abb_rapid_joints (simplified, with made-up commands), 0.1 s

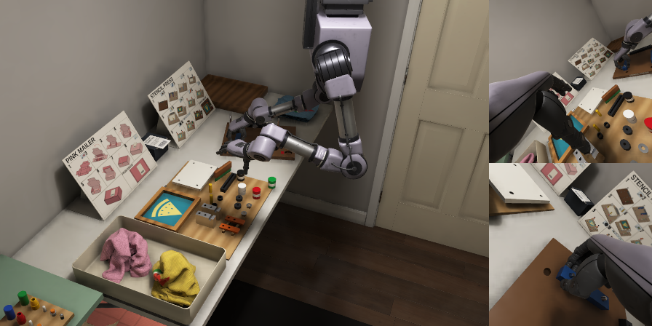R joints -14 6 83 0 -32 7, 371 -329 40, 1 -3 -100, 100 -7 1, 20, tips 16 28 124, 22 64 125, 5 63 125, -12 43 55, -28 40 51. L joints -21 14 134 50 -66 -40, 360 170 287, 22 -27 -94, -60 72 -35, 96, tips 15 12 123, 26 -105 124, 5 -106 125, -16 -106 122, -40 -102 103. Torso joints 762. Base. Camera 323 1787 1450, 0 -81 -59, -100 -1 1
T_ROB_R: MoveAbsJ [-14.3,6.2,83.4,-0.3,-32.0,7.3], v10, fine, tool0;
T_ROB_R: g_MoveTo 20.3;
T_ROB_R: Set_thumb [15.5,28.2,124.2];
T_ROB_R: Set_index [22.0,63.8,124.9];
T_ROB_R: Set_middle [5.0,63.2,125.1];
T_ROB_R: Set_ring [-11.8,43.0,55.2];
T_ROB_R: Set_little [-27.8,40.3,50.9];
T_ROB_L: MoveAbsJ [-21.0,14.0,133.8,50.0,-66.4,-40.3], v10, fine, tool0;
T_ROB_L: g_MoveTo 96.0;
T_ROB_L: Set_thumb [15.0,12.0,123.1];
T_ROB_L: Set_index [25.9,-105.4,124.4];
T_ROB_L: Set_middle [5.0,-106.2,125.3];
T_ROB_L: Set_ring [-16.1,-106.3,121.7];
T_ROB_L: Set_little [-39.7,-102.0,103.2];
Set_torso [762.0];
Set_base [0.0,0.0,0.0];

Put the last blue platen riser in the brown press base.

T_ROB_R: MoveAbsJ [-14.3,6.2,83.3,-0.5,-32.0,7.4], v10, fine, tool0;
T_ROB_R: g_MoveTo 22.7;
T_ROB_R: Set_thumb [15.5,26.9,123.3];
T_ROB_R: Set_index [22.1,65.8,124.9];
T_ROB_R: Set_middle [5.0,63.8,124.9];
T_ROB_R: Set_ring [-11.7,43.0,55.2];
T_ROB_R: Set_little [-27.6,40.4,50.9];
Set_base [0.0,0.2,0.0];
